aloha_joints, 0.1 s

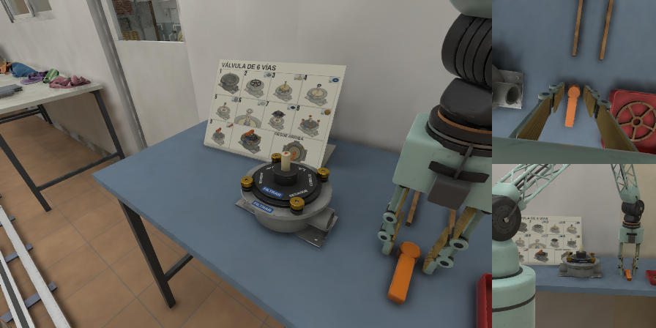R joints 42 50 100 8 26 -49, 662 -533 28, 10 0 -100, 0 -100 0, 52. Torso joints 157. Base. Camera 276 -490 406, 64 55 -54, 62 -78 -6
[0.727, 0.872, 1.742, 0.143, 0.460, -0.852, 0.30, 0.157, 0.000, 0.000, 0.000]

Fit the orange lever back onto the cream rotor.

[0.727, 0.872, 1.741, 0.143, 0.461, -0.852, 0.13, 0.157, 0.000, 0.000, 0.000]
